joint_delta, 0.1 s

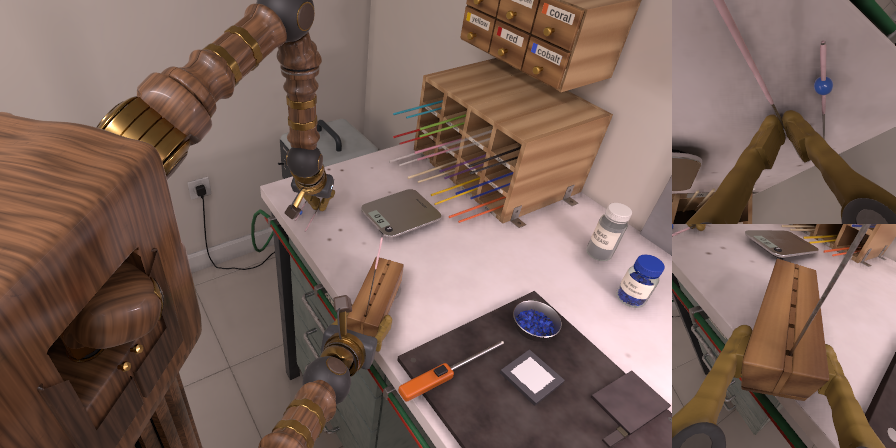R joints 58 -15 71 61 -7 1 72, 354 335 29, 8 92 -38, 100 -9 0, 60. L joints 143 60 -46 113 23 28 -3, 160 649 18, -1 46 -89, -100 0 1, 1. Torso joints 483. Camera 459 -256 779, -21 73 -66, 96 28 1

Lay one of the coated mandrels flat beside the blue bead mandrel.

R496502505499497498497491 L500500500501500499500499
